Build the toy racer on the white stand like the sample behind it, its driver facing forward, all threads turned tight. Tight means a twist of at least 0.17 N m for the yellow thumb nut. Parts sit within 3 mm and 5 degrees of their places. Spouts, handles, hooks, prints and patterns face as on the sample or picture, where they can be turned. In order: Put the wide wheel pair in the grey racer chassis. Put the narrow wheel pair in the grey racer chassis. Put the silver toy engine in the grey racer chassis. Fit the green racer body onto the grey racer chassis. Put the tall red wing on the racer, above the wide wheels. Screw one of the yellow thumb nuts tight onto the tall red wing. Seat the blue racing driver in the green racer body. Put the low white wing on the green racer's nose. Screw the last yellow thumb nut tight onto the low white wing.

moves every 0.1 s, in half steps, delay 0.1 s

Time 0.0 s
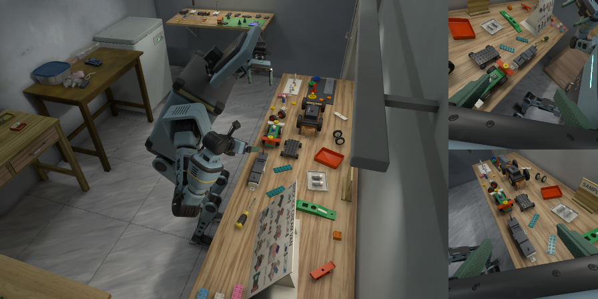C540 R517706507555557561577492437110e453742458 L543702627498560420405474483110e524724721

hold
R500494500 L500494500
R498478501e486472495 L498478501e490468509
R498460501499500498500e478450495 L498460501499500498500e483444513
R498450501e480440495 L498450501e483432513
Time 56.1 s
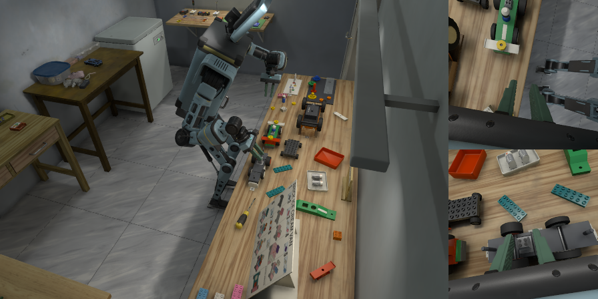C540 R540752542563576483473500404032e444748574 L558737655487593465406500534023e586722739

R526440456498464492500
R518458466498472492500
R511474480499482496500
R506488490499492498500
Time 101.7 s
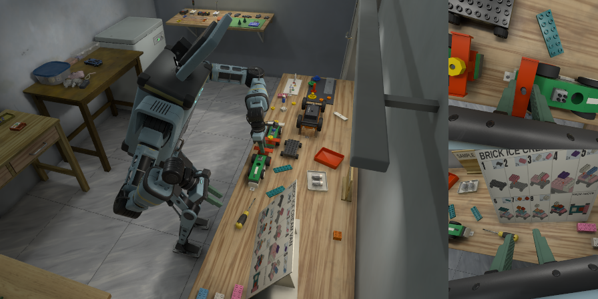C540 R490715440569572500500500400032e399730451 L542760560520598493467500406025e536697640

hold
hold
hold
hold
hold
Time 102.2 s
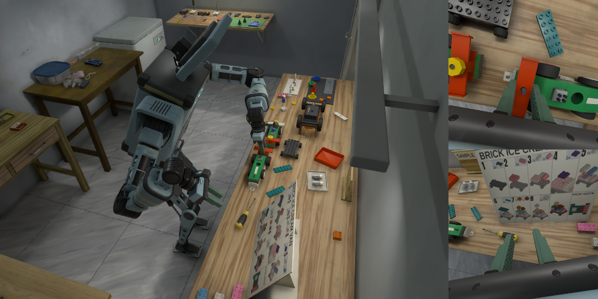C540 R490715440569572500500500400032e399730451 L542760560520598493467500406025e536697640

L500500500500500500511
hold
hold
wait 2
L500484500
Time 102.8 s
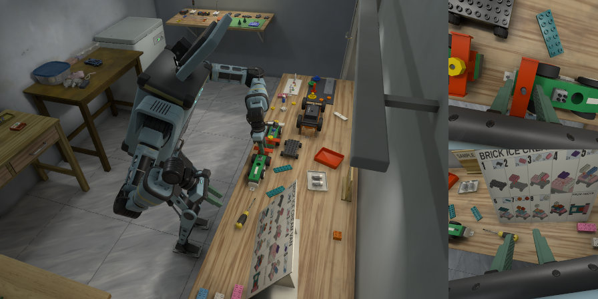C540 R490715440569572500500500400032e399730451 L542760560520598493467500406036e536697640

L501460502
L503440512
L505430526500500500512
L509438551501498502500
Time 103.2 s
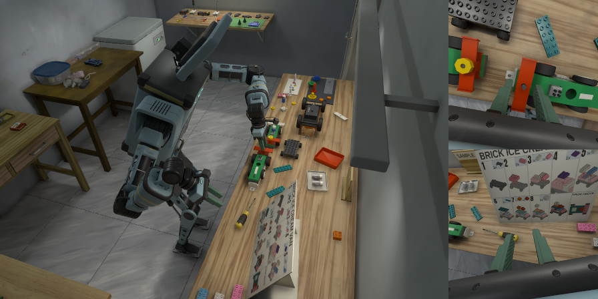C540 R490715440569572500500500400032e399730451 L543751562520598493467500406036e537691643

L513460573501494504500
L519486594502490506500
L521506610502488508500e475496602
L523518618502490506500e466498606
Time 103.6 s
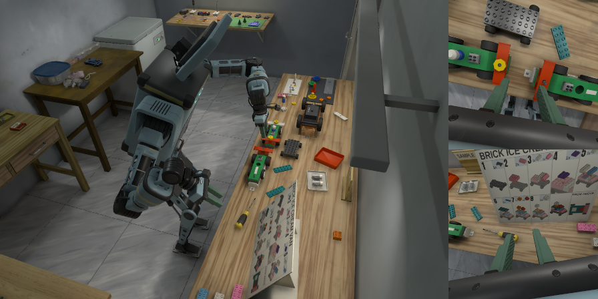C540 R490715440569572500500500400032e399730451 L546744579517598494472499404048e534688662

L524520620502490506500e459502602
L522522620502490508500e452504600
L524520620502490506500e446502593
L524520620502490506500e442500586
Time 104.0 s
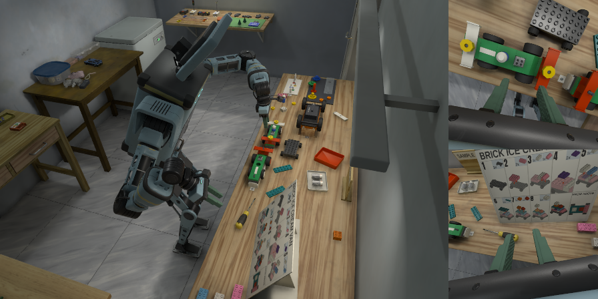C540 R490715440569572500500500400032e399730451 L551748605513599496479499402048e524689684

L523518618502490506500e441498576
L522520620502488506500e439500568
L524520620502488506500e440498562
L523520618502490506500e447494549
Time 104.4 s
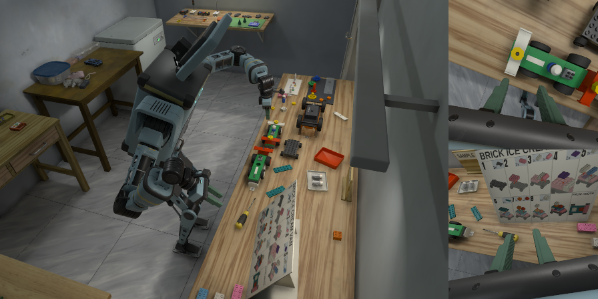C540 R490715440569572500500500400032e399730452 L556752631509600498487499401048e511689699

L523520618502490506500
L524518620502490506500
L522520620502490506500
L522520614502490506500
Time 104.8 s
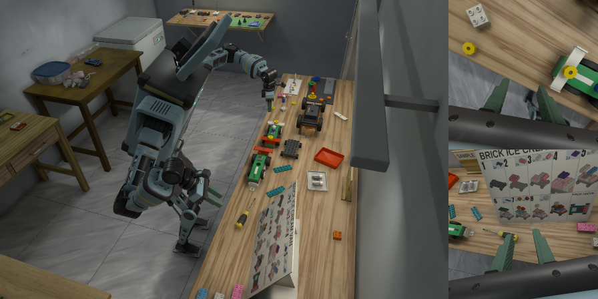C540 R490715440569572500500500400032e399730451 L561757656504600499495499400048e501688707

L522520606502490506500
L523528585501492504500
L524540560501494502500
L523544533
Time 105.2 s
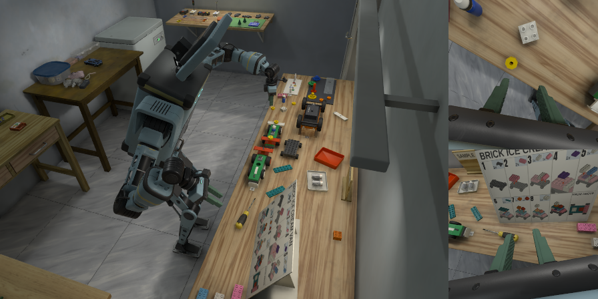C540 R490715440569572500500500400032e399730451 L566762677501600499502499400048e499689708

L520538511
L511526501
hold
hold
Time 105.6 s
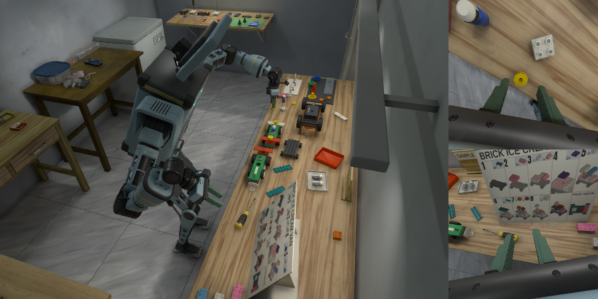C540 R490715440569572500500500400032e399730451 L570769680500600500502500400048e501691706

hold
L504512507501510502500
L505524511501520502500
L504530509e509502494
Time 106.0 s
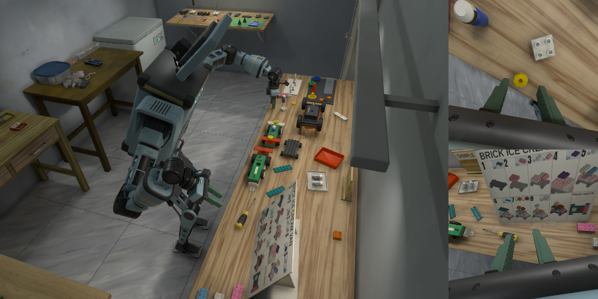C540 R490715440569572500500500400032e399730451 L570771681500600500497500400048e502692706

L503526503500504500500
L502514499
L498506501
hold
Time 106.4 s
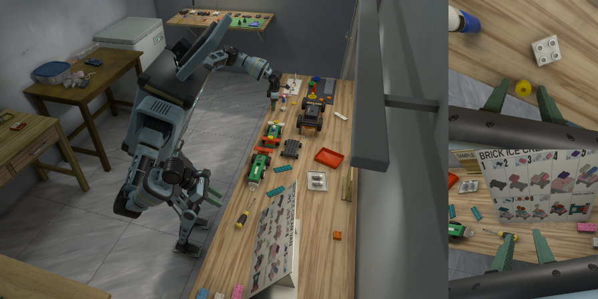C540 R490715440569572500499500400032e399730451 L570775681499600500493500400048e503693705

L498500501500500500468
L500500500
hold
hold
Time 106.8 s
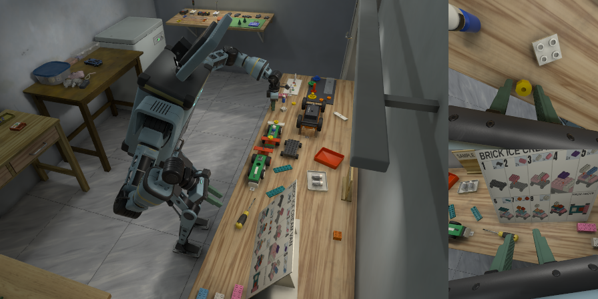C540 R490715440569572500500500400032e399730451 L570776682499600500493500400024e503693705

hold
hold
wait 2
L500476500
L499450496
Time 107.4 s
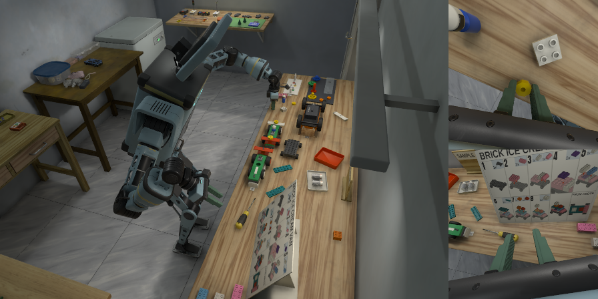C540 R490715440569572500500500400032e399730451 L570772682499600500493500400024e503692705

L496426485
L491416467
L487424443
L480442418500498500500
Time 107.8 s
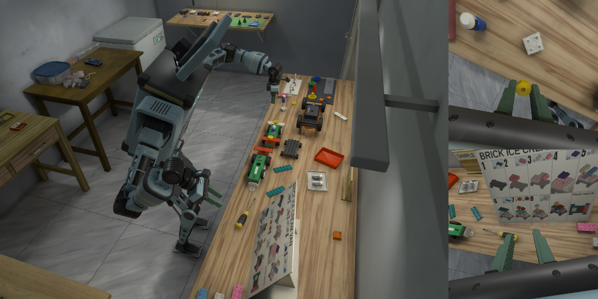C540 R490715440569572499500500400032e399730451 L568756672500600500493500400024e501688707

L475464397500496500500
L472478385e531496477
L470486380501496502500e541496468
L470486380e546498463
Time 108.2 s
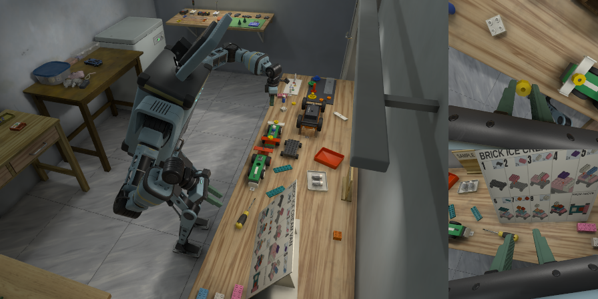C540 R490715440569573499500500400032e399730452 L562751647500600501496501400024e507687702

L470488380498496501500e550502456
L470488380
L470486378500496500500
L470486380500496500500
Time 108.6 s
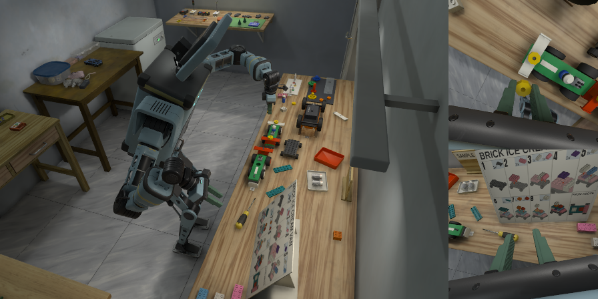C540 R490715440569572499499500400032e399730451 L556749625500600500499500400024e518688691

L470486378
L470488378498496501500e554496415
L470488380
L470486380500496500500
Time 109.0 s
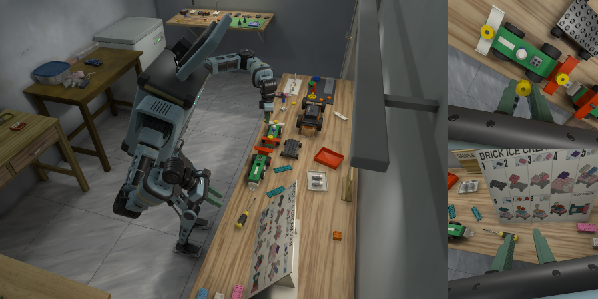C540 R490715440569573499499500400032e399730451 L548745595500600500501500400024e530688673

L470486380500496500500
L470486380
L470488388498498501500
L473492399498496501500e514494405
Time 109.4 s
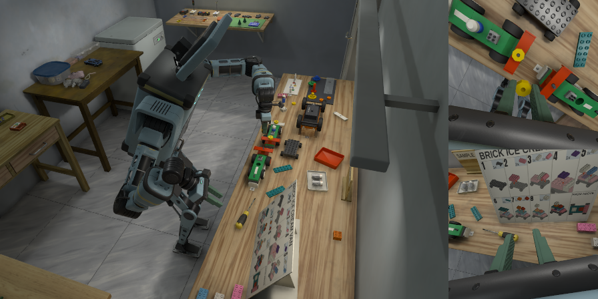C540 R490715440569573499499500400032e399730451 L542743573500600500503500400024e537688649

L479510423
L486526446
L494536470
L499536488
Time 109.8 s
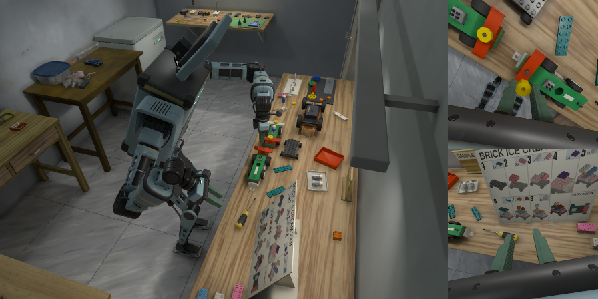C540 R490715440569573499499500400032e399730451 L539747560500600500505500400024e537690637

L499524498
hold
hold
L513504501
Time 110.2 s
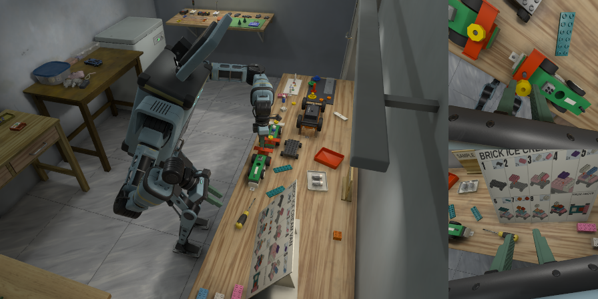C540 R490715440569572499500500400032e399730451 L539750560500600500505500400024e537691637

L523508502
L517506502
hold
L500500500
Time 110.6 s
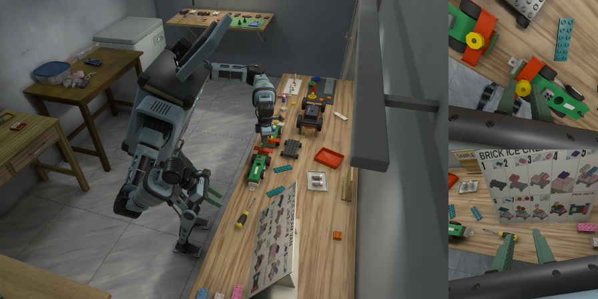C540 R490715440569572500500500400032e399730451 L542751560500600500505500400024e537692637

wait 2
L500502500
L500504500
L500508500
L500512500
L500512500
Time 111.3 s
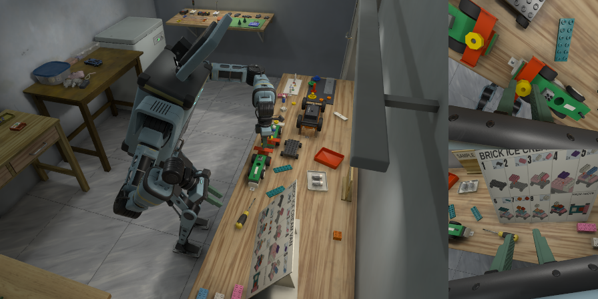C540 R490715440569572500500500400032e399730451 L542753560500600500505500400024e537693637

L500512500
L500512500
L500514500
L500512500
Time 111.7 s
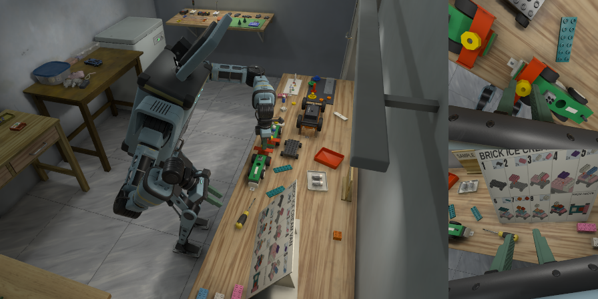C540 R490715440569572500500500400032e399730451 L542755560500600500504500400024e537694637

L500500500
hold
hold
hold
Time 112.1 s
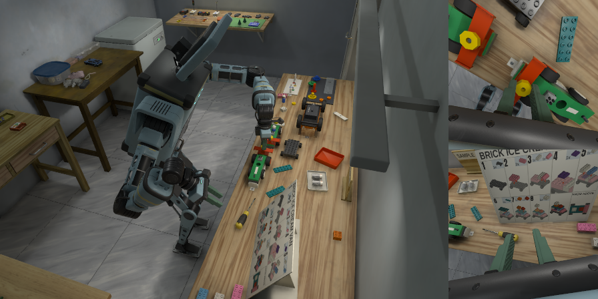C540 R490715440569572500500500400032e399730451 L542755560500600500504500400024e537694637

hold
hold
L502500501499538498500
L502500501499576498500
L502500501499596498500
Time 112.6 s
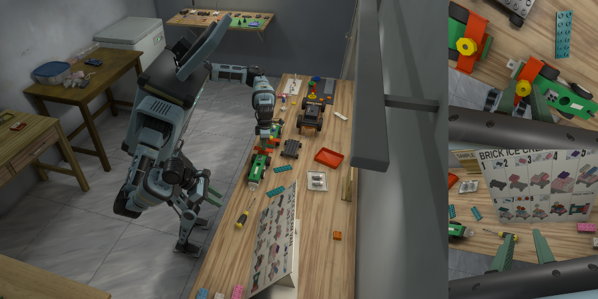C540 R490715440569572500499500400032e399730451 L542755560500600500478500403024e537693637

L502500501499604498500
L502500501500608500500
L502500501500608500500
L502500501499608498500
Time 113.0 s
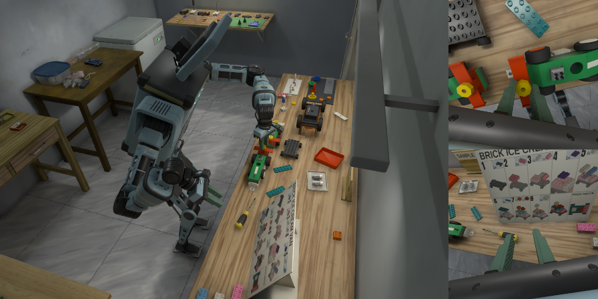C540 R490715440569572500500500400032e399730451 L542755560499600500415499447024e537692637

L502502501499610498500
L502502501499610498500e502486499
L502500501499608498500
L502500501499608498500
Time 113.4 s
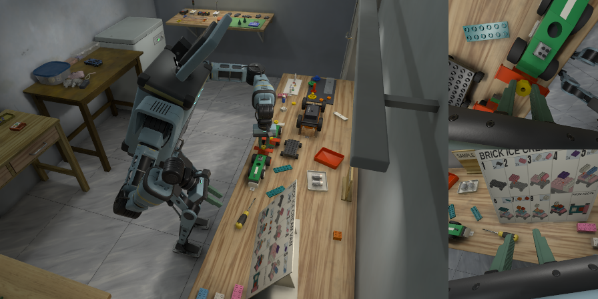C540 R490715440569572500500500400032e399730451 L542755560500600500403500524024e537690636

L502500501499610498500
L502500501499608498500
L502500501499610498500
L502500501499608498500
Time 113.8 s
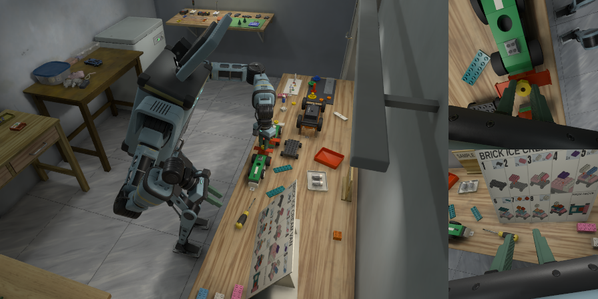C540 R490715440569572500500500400032e399730451 L542755560500600500451500587024e537690636

L504500501499608498500
L504500501499608498500
L502500499499608498500
L502500499499610498500e500490500
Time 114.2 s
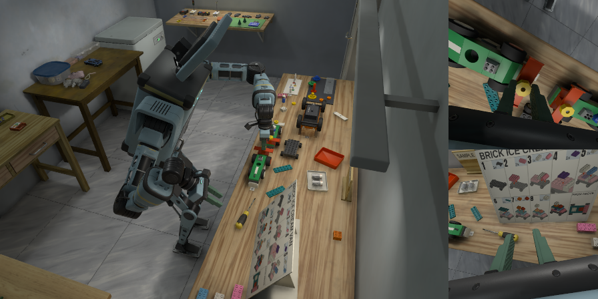C540 R490715440569572500500500400032e399730451 L542755560500600500528500596024e538689636

L502500499499610498500
L502500499500608500500
L502500499500604500500
L500500500499580498500
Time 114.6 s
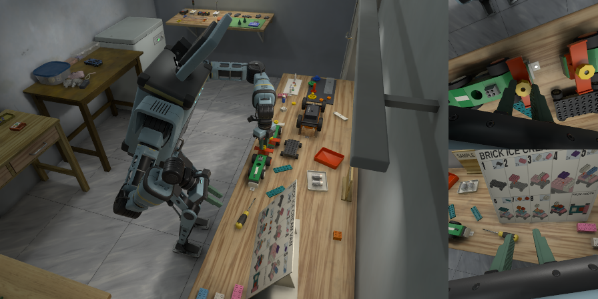C540 R490715440569572500500500400032e399730451 L542755560500600500589500546024e538688636

L500500500499552498510
L500500500500526500508
hold
L500500500500502500500
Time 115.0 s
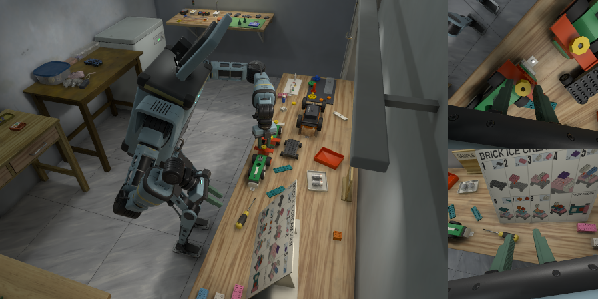C540 R490715440569572500500500400032e399730451 L542755560500600500597500524034e538688636

L500500500500494500500
L500500500500462500500
L500500500500428500500
L500500500500406500500e500498500
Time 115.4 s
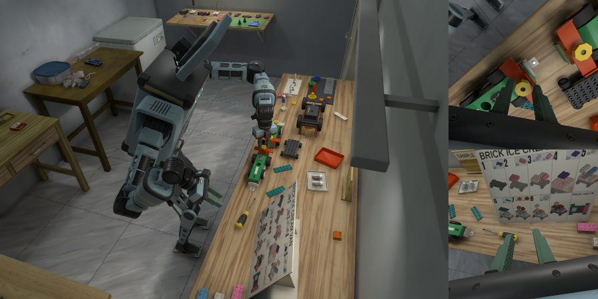C540 R490715440569572500500500400032e399730451 L542755560500600500583500556032e537688636

L500502500500398500500
L500500500500396500500
L500500500500396500500
L500500500498394501500
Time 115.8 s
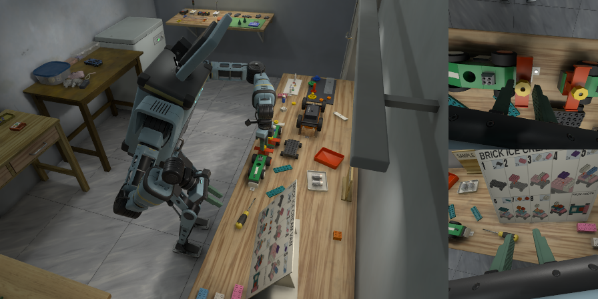C540 R490715440569572500500500400032e399730451 L542755560500600500529500596032e537689636

L500500500498394501500
L500500500500394500500e500500500
L500500500500394500500
L500500500500396500500
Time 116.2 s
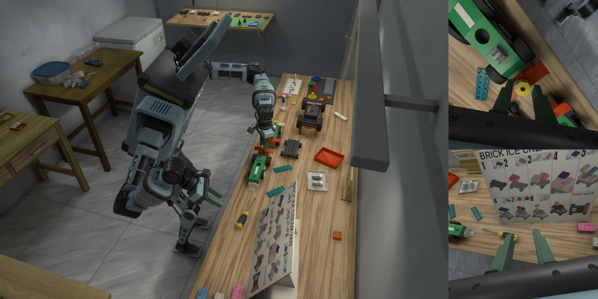C540 R490715440569572500500500400032e399730451 L542755560500600500453500588032e537689636

L500500500500396500500
L500500500500394500500
L500500500498394501500
L500500500498394501500e501500502
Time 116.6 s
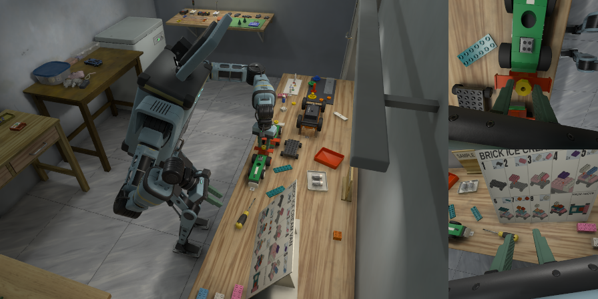C540 R490715440569572500500500400032e399730451 L542755560500600500404500529032e537691636

L500500500500396500500
L500500500500394500500
L500500500500396500500
L500500500500396500500
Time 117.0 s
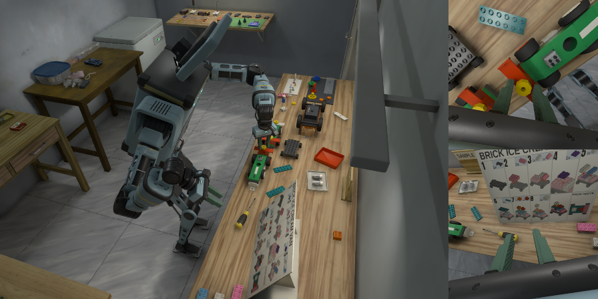C540 R490715440569572500500500400032e399730451 L542755560500600500412500453032e537692636

L500500500500394500500
L500502500500394500500
L500500500500394500500
L500500500500394500500e499502504
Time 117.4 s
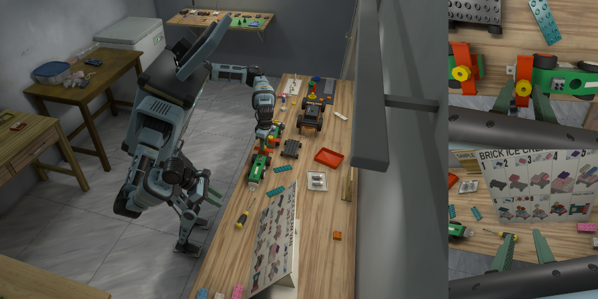C540 R490715440569572500500500400032e399730451 L542756560500600500471500404032e537694636

L501500502500394500500
L501500502500394500500
L500500500500396500500
L499500498500394500500
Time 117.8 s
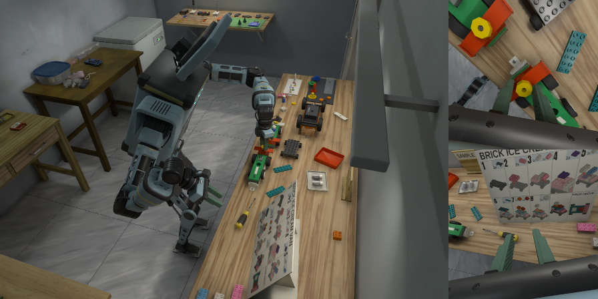C540 R490715440569572500500500400032e399730451 L542755560500600500547500412032e537695637

L500500500498398501500
L500500500500422500500
L500500500500448500500
L499500498500476500500
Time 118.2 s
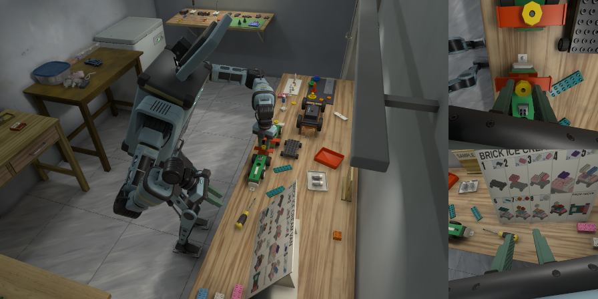C540 R490715440569572500500500400032e399730451 L542755560500600500588500453032e536697637

L500500500500492500500
hold
L500500500500500500482
hold
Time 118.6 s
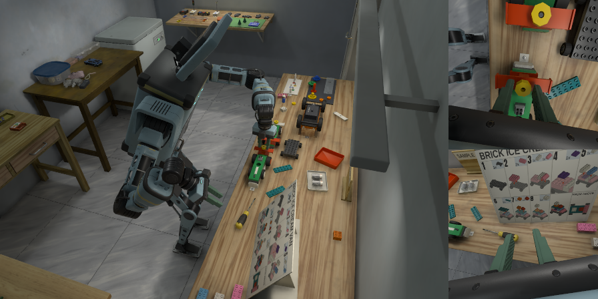C540 R490715440569572500500500400032e399730451 L542755560500600500590500456025e536698637

hold
hold
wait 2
L500502500500538500500e502490501
L500502500500576500500
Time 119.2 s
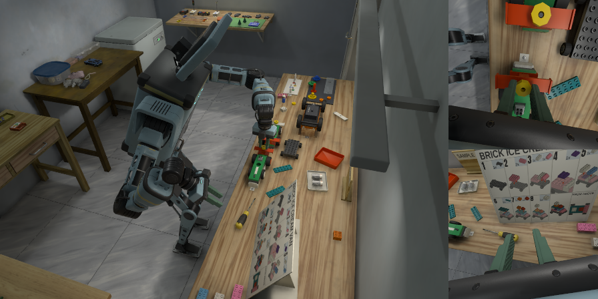C540 R490715440569572500500500400032e399730451 L542755560500600500585500447024e537697637

L500502500500596500500
L500502500500602500500
L498502501500604500500
L499502502500606500500
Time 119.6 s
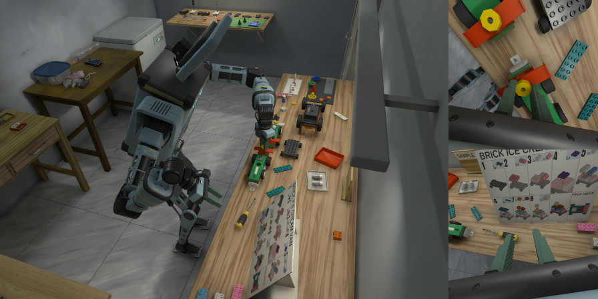C540 R490715440569572499499500400032e399730451 L542755560500600500527500404024e537695637

L501502502500606500500
L500502500502604499500
L501502502502604499500e501486498
L501502502500606500500
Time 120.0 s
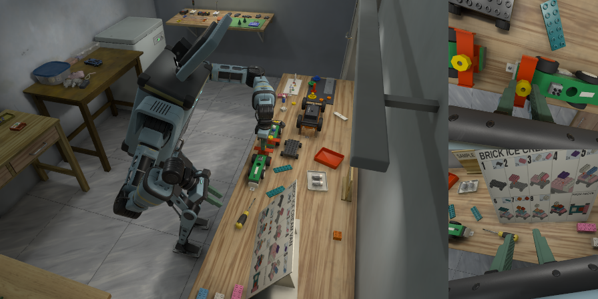C540 R490715440569572499500500400032e399730451 L542756560500600500451500413024e537693637

L501502502500606500500
L501502502499606498500
L501502502499606498500
L502502501502604499500
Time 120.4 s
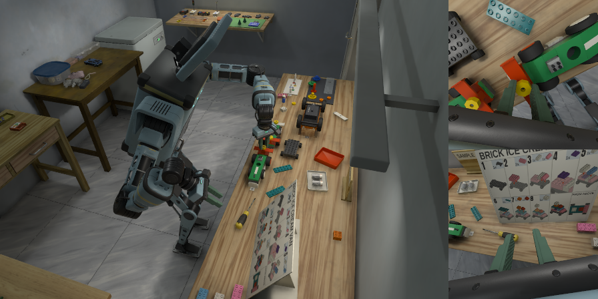C540 R490715440569572500500500400032e399730451 L542756560500600499404500473024e537692637

L502502501502606499500
L502500501499606498500
L502500501499606498500e501488502
L502500501499606498500
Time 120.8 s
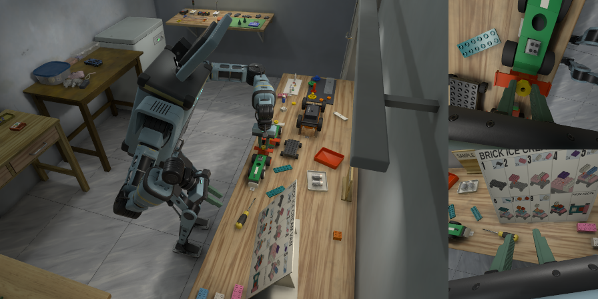C540 R490715440569572500500500400032e399730451 L542756560500600500413500549024e537690636

L502500501499606498500
L502500501499604498500
L502502501499604498500
L502502501499606498500
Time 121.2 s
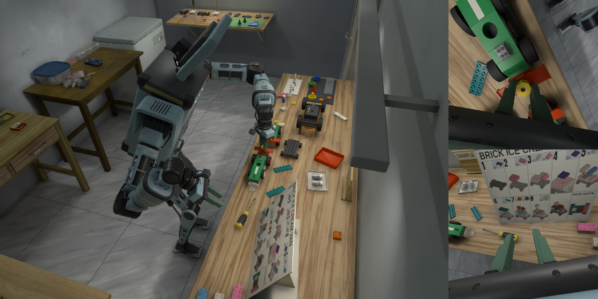C540 R490715440569572500500500400032e399730451 L542756560500600500473500596024e537689636

L502502501499606498500
L504502501499606498500
L504502499500606500500
L502500499499606498500e501490498
